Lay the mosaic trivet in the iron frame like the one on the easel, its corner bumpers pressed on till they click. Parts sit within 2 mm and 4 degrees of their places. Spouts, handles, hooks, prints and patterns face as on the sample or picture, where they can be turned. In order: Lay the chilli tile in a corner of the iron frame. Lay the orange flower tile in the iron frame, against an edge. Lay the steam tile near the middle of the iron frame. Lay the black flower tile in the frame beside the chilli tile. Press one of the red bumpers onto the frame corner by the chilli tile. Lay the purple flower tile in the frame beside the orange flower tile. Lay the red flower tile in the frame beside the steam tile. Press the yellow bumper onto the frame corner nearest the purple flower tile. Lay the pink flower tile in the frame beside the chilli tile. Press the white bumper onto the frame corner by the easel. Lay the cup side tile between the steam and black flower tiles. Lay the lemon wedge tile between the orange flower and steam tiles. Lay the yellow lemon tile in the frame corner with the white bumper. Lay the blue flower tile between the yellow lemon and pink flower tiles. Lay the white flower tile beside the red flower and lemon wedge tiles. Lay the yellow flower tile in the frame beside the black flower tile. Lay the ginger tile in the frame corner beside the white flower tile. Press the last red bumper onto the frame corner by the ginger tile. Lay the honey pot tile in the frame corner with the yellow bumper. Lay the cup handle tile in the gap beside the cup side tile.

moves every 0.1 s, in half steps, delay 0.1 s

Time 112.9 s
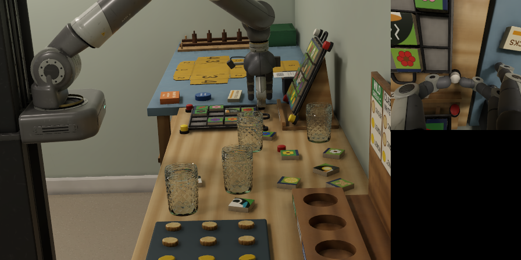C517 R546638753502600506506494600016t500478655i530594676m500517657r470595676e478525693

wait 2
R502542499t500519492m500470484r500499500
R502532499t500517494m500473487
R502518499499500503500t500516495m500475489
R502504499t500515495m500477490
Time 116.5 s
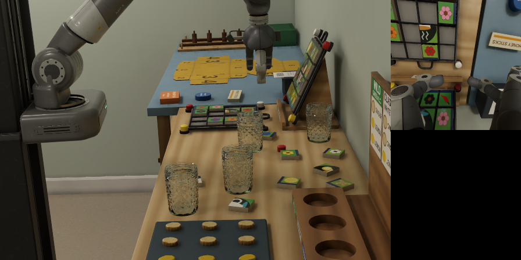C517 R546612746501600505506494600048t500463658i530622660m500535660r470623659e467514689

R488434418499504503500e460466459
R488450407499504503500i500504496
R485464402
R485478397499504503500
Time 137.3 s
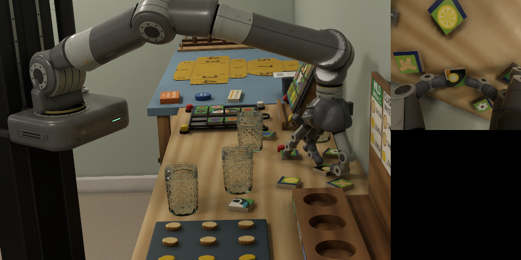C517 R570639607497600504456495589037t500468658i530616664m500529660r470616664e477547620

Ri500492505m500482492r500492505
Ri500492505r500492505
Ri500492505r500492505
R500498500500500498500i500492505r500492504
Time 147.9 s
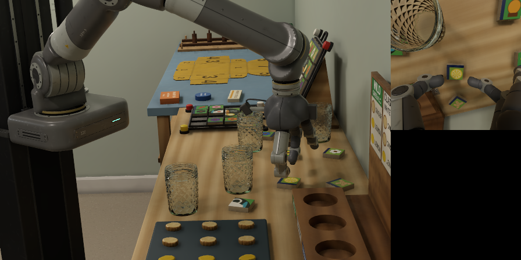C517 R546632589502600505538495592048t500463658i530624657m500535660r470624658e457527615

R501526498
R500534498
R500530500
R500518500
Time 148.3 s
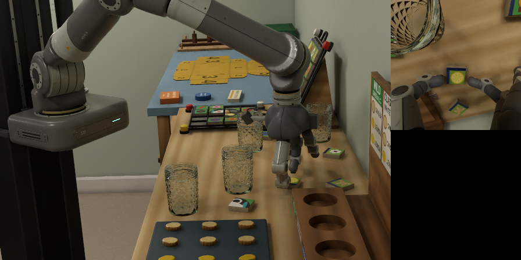C517 R546638589502600505538495592048t500463658i530624657m500535660r470624658e458530614

R498508500
hold
R500500500
hold
Rt500504500m500495500
hold
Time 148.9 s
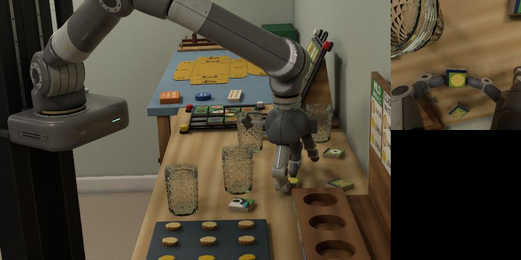C517 R546639589502600505538495592048t500463658i530624657m500535660r470624658e458530613

Rt500504500m500495500
Rt500505500m500495500
Rt500506500m500495500
Rt500500499m500499500
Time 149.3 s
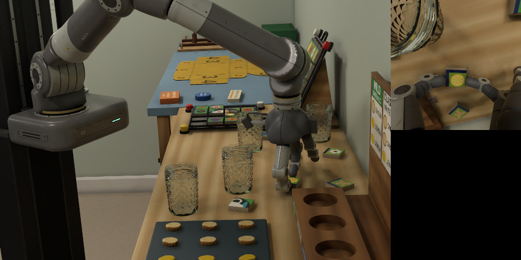C517 R546639589502600505538495592037t500468658i530624657m500529660r470624658e458530613

Rt500502499i500498502m500495498r500499500
Rt500502498i500495504r500498502
Rt500503499i500494505m500495498r500498502
Ri500494505
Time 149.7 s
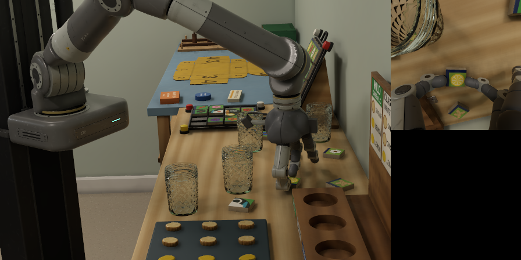C517 R546639589502600505538495592036t500469658i530620660m500528660r470620661e458530614

Ri500496504r500499500
Ri500497503
Rr500499501
Ri500502498r500496503
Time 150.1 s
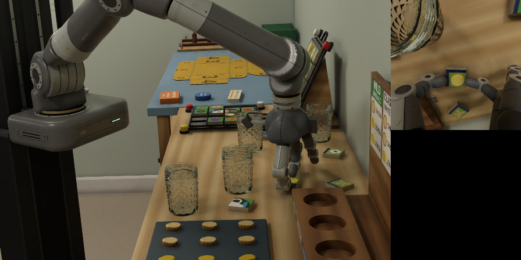C517 R546639589502600505538495592036t500469658i530616664m500528660r470619661e458530614

R500498500
R500486500r500498501
R500466502500502500500t500504499i500498501m500495498r500499500
R498432509500506500500i500495503m500494498r500499501
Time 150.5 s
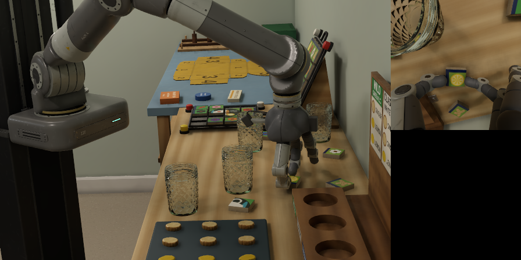C517 R546636589502600505539495592035t500469658i530618663m500528660r470615664e458528614

R495408520500512500500i500494504m500493498r500497502
R488402544499522502500t500505498i500496503m500492497r500496503
R485410565499532502500t500506498i500496503m500491497r500496503
R482430585499544504500
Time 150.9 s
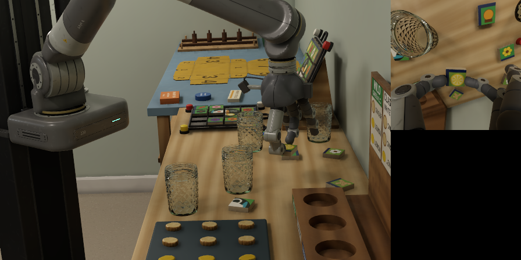C517 R544616598503600503553496584035t500469658i530612667m500528660r470611667e452516624

R477450598501552504500t500507497i500496503m500489496r500496502
R477470609500556502500
R478482612499558502500t500508497i500496503m500487495r500496502
R481492614499560502500t500509496i500496502r500497502
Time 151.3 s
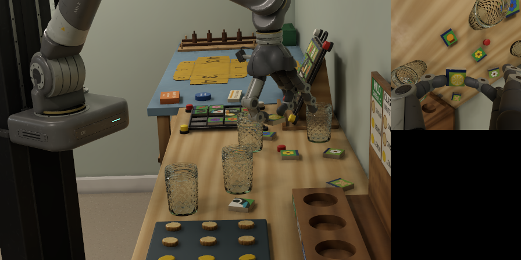C517 R539608621502600501583497555035t500469658i530608670m500528660r470607670e447505639

R483498613499560502500m500486494r500496502
R483498613500560502500t500510496i500497501m500485494r500496502
R485498615500560502500i500496502m500484493r500496502
R487500614499560502500t500511496i500496502r500497502
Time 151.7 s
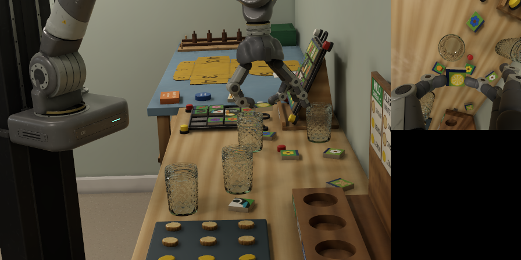C517 R535607646501600500599499512035t500469658i530603672m500528660r470602672e444500652

R489500616498560500500t500511495i500496502m500483492r500496502
R491500615500560498500t500512495i500496502m500482492r500496502
R493500615500560498500i500496502m500481491r500496502
R495500614500560500500
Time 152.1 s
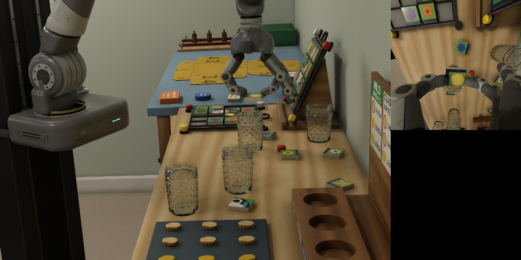C517 R533608672501600497594498467035t500469659i530598674m500528660r470598674e444498662

R496502616500560500500t500512494i500497502r500497502
R498506616500558498500
R500508615498558499500e527510535
R504510614498560499500e534514537
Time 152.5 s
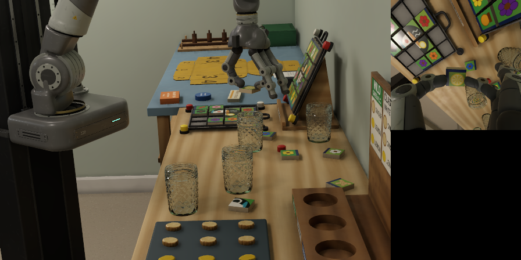C517 R533609697500600495570497429035t500469659i530596676m500528660r470595676e448499670

R505514614500560498500e535518543
R505520614499558496500e537524549
R505526612499558496500e540528554
R508536609497556497500e541534558
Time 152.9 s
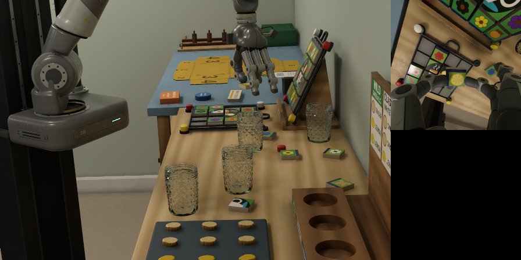C517 R534613723499600494532494405035t500469659i530595676m500528660r470595676e457504681

R511546602497552497500e544540561
R508560584499544496500e541542556
R507568562501534496500e534538545
R504560534501520496500e526530529
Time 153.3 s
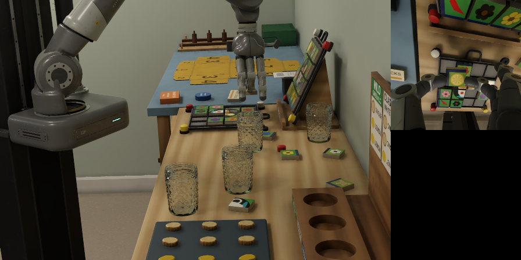C517 R536626741499600492498492400035t500469659i530595676m500528660r470595676e466514694

R501542514e515516513
R498520500e507506502
R500504498e501500498
Re501500498
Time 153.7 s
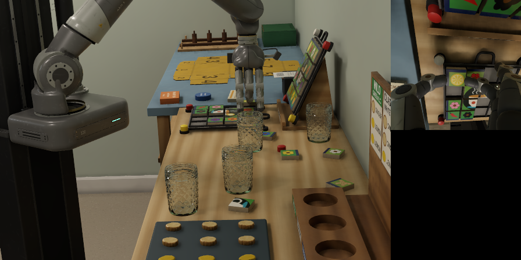C517 R536632743499600492495492400035t500469659i530595676m500528660r470595676e468516695

R500498500500500500500
hold
R500498500500502500500
hold
hold
